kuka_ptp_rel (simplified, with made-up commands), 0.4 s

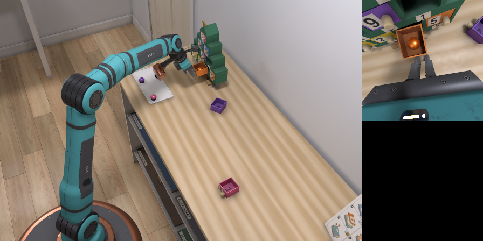R joints -16 15 92 -21 52 -133, 868 164 83, 43 -17 -89, -36 -93 0, 12. Base. Camera -168 -968 1322, 45 54 -71, 75 -67 -3

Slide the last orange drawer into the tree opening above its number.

PTP_REL {A1 1.20, A2 0.12, A3 -0.55, A4 0.39, A5 -2.87, A6 -4.37}
GRIP(0.0)
